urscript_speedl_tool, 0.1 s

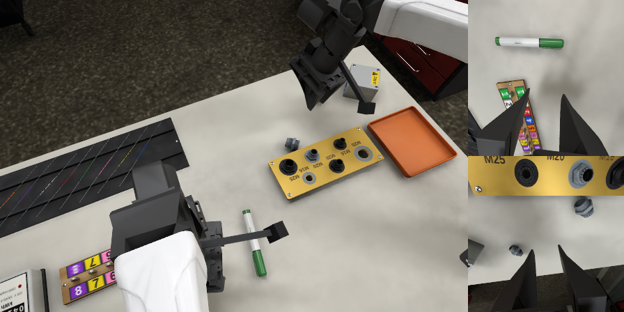R 181 535 425, -22 97 10, -80 -12 -59, 38. L -36 513 72, 1 100 1, 5 1 -100, 51. Camera 612, -2 88 47, 100 3 0

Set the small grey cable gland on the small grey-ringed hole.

speedl(in_tool([-0.063, -0.215, 0.038, 0.03, -0.34, -1.34]), a=5) # right
rq_move(124) # right
speedl(in_tool([0.000, 0.000, 0.000, 0.00, 0.00, 0.00]), a=5) # left
rq_move(82) # left
